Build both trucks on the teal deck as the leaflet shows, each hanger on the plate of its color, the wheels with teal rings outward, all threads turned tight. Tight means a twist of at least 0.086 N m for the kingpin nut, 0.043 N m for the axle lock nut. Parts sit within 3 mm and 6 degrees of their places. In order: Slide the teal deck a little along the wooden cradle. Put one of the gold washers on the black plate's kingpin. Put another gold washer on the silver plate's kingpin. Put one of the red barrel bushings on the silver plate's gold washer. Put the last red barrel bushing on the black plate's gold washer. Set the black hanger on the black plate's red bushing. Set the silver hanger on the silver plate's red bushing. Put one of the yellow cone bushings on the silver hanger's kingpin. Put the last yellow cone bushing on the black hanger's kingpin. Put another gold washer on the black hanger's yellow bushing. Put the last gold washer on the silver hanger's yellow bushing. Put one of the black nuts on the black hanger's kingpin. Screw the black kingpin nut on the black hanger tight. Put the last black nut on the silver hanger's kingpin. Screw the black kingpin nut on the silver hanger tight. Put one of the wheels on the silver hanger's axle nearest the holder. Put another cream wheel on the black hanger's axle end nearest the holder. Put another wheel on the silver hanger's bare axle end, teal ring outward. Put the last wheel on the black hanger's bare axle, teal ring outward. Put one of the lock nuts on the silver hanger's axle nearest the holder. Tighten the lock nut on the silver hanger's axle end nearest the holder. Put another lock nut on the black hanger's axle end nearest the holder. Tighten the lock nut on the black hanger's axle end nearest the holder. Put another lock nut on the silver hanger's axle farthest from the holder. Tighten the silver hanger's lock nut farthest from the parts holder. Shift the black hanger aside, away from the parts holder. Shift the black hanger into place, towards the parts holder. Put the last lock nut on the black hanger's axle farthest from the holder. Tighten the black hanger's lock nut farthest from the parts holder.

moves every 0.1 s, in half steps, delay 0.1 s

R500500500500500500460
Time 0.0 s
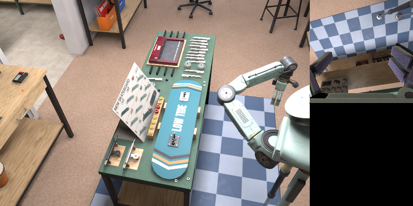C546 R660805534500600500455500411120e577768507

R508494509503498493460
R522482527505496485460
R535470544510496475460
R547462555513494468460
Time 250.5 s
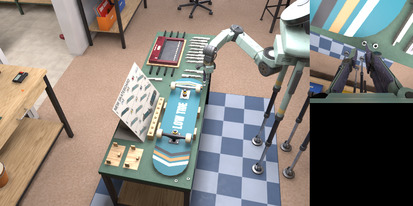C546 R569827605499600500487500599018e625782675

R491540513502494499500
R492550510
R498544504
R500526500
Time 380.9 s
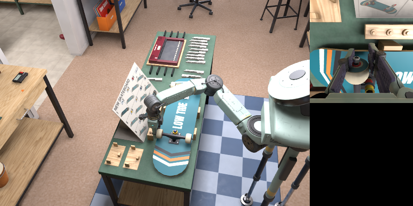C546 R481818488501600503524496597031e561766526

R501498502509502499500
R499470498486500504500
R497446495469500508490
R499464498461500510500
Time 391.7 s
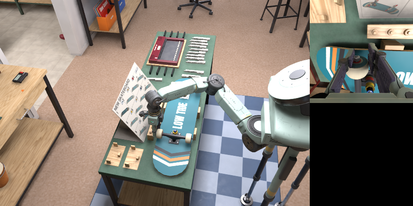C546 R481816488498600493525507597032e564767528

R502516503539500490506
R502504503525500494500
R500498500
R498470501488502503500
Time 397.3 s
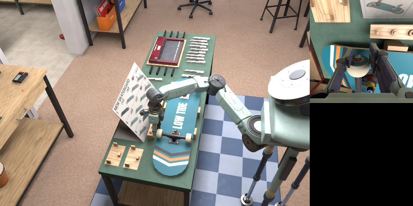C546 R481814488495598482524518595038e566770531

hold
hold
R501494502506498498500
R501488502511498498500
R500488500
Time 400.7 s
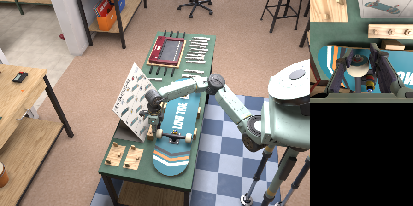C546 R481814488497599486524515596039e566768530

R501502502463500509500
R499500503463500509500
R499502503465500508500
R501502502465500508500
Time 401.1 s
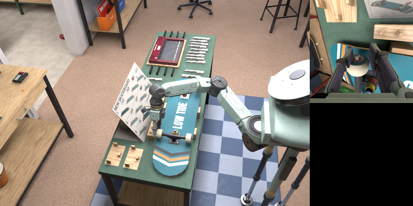C546 R481814488490592461522540589039e571779536

R501500502465500508500
R500500504465500508500
R501500502468500509500
R500502500477500505500
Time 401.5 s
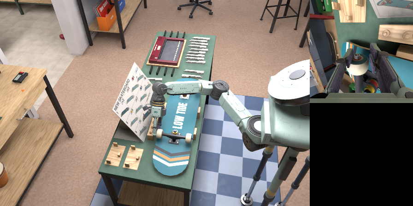C546 R481814489485579440519562576038e576791540

R499502498491500501484
R498504497
R500504496503500501500
R501502497515500498500
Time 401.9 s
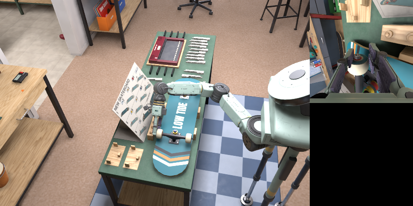C546 R481815489483572432518570570031e577796541

R501502497531500492500e482454490
R500502496539500490500
R500502496539500490500
R500504496539500490500
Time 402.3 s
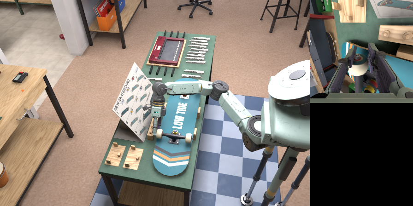C546 R481814489486583445519556580031e574788539

R500504496537500491500
R500506496526502493500
hold
hold
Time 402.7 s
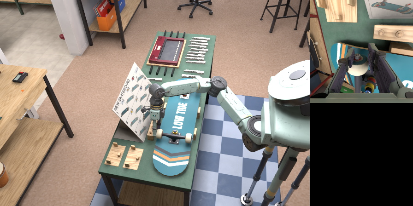C546 R481813488491594466521535591031e570777535

R501510497499502498510
R501510497501502497507
R501508497502502499500
hold
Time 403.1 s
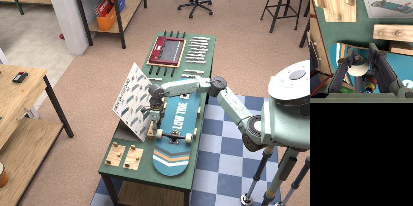C546 R481814488492594466522535591035e570777535

hold
hold
hold
hold
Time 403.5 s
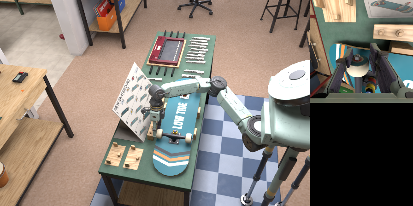C546 R481814488492594467522534591038e570777535

hold
hold
hold
hold
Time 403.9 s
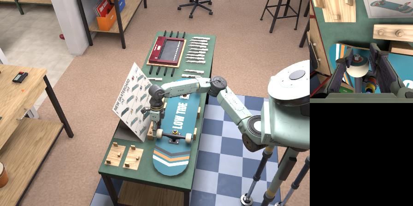C546 R481814488492594467522534591038e570777535

hold
hold
hold
hold
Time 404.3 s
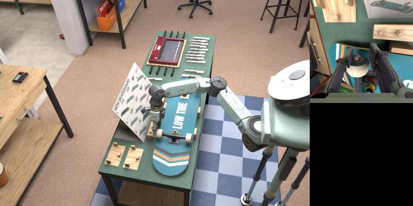C546 R481814488492594467522534591038e570777535

R502482506
R504464514
R507448522500498500500
R513444527503496501484
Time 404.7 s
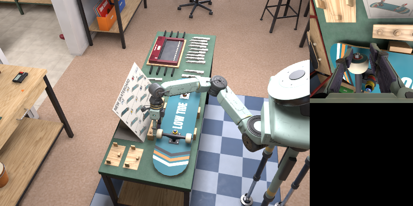C546 R481811489492594467522534591038e570775535

R527444542506490501500
R541446557508484502500
R554456570509480504500
R558472572512478504500
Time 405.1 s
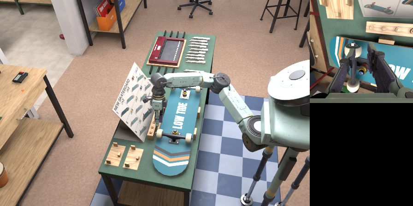C546 R486799498493595470516531594023e574770535

R552486567511480502500
R539494551508484502500
R522500527
R509500511
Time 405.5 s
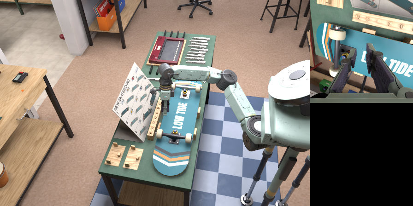C546 R497795511494597475502525597022e584769538

R501500502502500499500
hold
R499502498
B500499500
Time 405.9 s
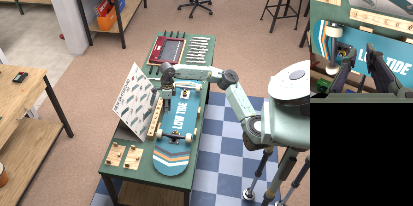C546 R498795512494597477501524597022e585769538

B499495500
B496489500
B494482500
B491475500
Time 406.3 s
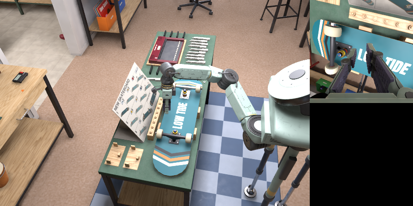C546 R498796514494597477501523597022e586769540

B490470500
B488466500
B487463500
B486459500
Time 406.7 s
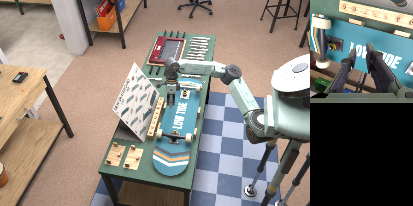C546 R505795524494597477501523597022e592769550

B486458500
B485457500
B485456501
B485457501
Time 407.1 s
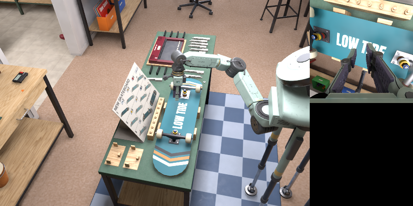C546 R515795539494597477501524597022e602769566

B487461500
B487463500
B489467500
B490471500
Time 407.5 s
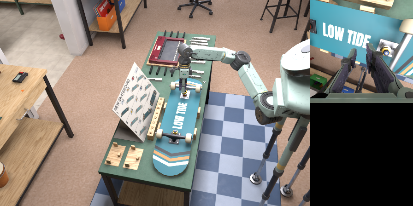C546 R525795554494597476501524597022e612769581

B492476500
B494482500
B496489500
R499500498
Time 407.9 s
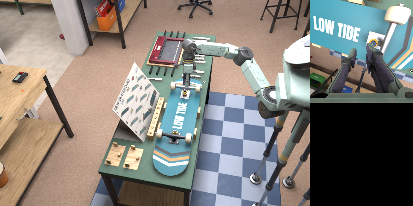C546 R531795564494597476501524597022e618769590

hold
hold
hold
hold
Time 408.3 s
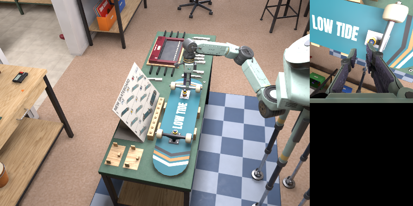C546 R532795564494597477501524597022e619769591

hold
hold
hold
hold
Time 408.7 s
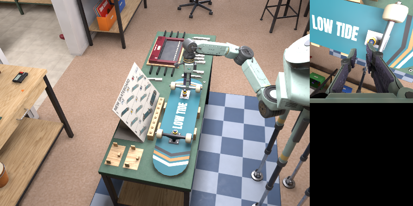C546 R532795564494597477501524597022e619769591

hold
hold
R517500523503494501500
R534500547506488501500
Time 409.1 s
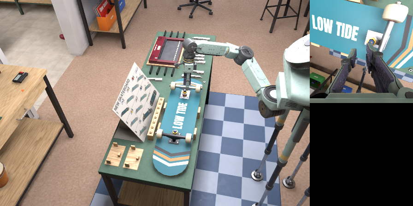C546 R532795564494597477501524597022e619769591

R552500571508484502500
R562502584510480501500e561492511
R568512592512478500500e574486508
R567524590512476500500e567498509
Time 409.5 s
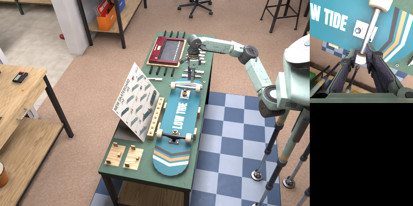C546 R541796578495598481490518598022e628769593

R561542585512476500500e561514511
R557556580512476500500e563506505
R553568573512476500500e560510505
R550574568512476500500
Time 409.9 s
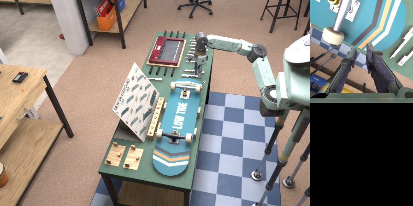C546 R554804596498599489473510596022e642769595

R547582567512478500500
R545580564511478498500
R540570555511480498500
R531552542509484499500
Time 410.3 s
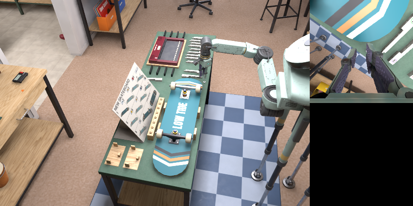C546 R564820610499600496458503591022e652776597

R518528524
hold
hold
hold
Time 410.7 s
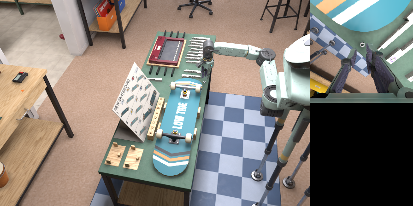C546 R569827615500600500452500587022e656780597

R500500500
hold
R499500498
hold
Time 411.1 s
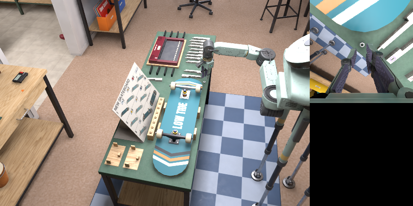C546 R569827615500600500452500588022e656780597

hold
hold
hold
hold
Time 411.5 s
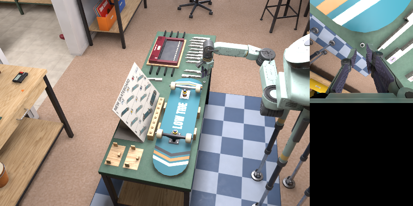C546 R568827615500600500452500588022e656780597

hold
hold
hold
R499522503500498500500
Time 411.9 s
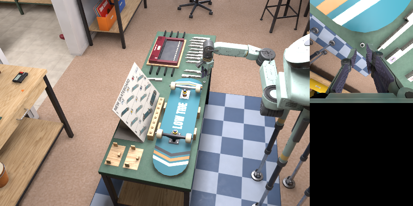C546 R568827615500600500452500588022e656780597

R502542506
R500552504
R501544502
R500528500
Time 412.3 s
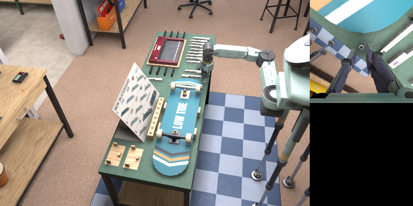C546 R569834616500600500451500587022e657783598

R500510500
hold
R500500500500500500478
hold
